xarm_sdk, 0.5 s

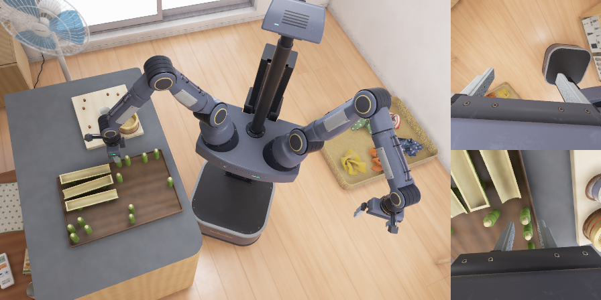R 286 -528 99, 0 0 -100, -89 -46 0, 40. L 307 497 275, 0 0 -100, 0 -100 0, 110. Camera 938 -37 1509, -51 -4 -86, -27 95 12
right.set_servo_cartesian([286.3, -528.0, 99.0, 180.0, 0.0, -62.7])
right.set_gripper_position(307)
left.set_servo_cartesian([306.6, 497.5, 274.7, 180.0, 0.1, 0.0])
left.set_gripper_position(850)

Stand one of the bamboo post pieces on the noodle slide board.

right.set_servo_cartesian([287.1, -527.7, 53.1, 180.0, 0.0, -62.7])
left.set_servo_cartesian([306.8, 497.6, 274.6, 179.9, 0.1, 0.1])
